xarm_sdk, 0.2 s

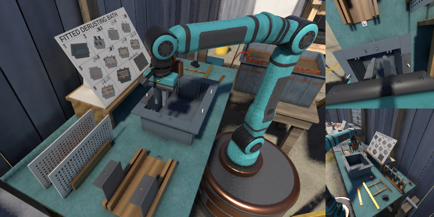R 392 412 176, 1 -1 -100, 99 12 0, 19. Base. Camera 84 910 639, 39 -65 -65, -86 -52 0
arm.set_servo_cartesian([391.7, 412.4, 176.4, 179.7, 0.7, 96.8])
arm.set_gripper_position(145)
base.move(0.0, 0.0, 0.0)

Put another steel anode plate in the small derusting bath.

arm.set_servo_cartesian([357.7, 481.9, 176.7, 180.1, 0.3, 96.9])
